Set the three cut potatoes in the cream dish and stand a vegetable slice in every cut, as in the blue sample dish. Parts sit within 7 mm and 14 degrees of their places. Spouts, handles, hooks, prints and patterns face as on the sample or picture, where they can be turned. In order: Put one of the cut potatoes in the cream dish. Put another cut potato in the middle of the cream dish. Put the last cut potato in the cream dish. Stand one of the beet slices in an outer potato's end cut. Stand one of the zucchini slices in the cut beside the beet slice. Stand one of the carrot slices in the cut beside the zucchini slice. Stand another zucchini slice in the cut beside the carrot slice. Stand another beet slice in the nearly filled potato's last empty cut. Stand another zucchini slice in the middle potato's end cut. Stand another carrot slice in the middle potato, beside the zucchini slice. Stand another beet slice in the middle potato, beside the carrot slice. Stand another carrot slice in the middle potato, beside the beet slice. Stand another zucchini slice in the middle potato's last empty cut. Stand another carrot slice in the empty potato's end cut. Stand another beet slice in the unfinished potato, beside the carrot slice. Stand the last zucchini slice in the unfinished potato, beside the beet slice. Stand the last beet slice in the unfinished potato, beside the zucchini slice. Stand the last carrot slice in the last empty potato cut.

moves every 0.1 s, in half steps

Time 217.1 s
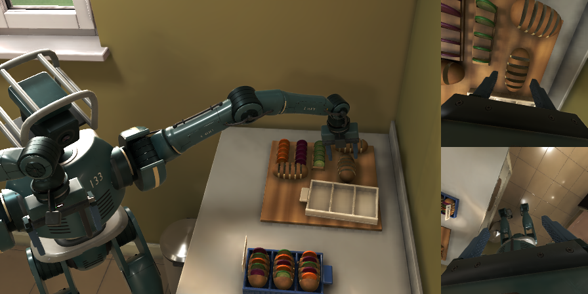C538 R413691425501600500414501450110e340653427 L587763565519598507597482484069e508688537

L507514499496498498500
L511528500493498496500
L513536502493498496500
L513538502
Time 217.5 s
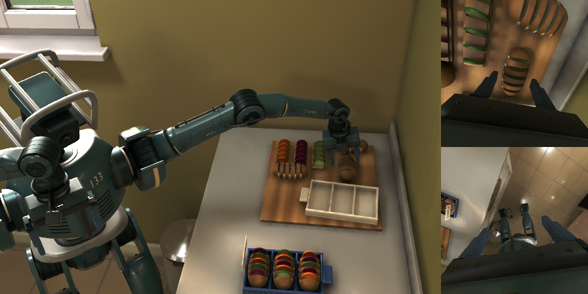C538 R413691425501600500414501450110e340653427 L590769565521598504597479486069e510692540

L510534502499500499500
L507526502
L503512500
hold
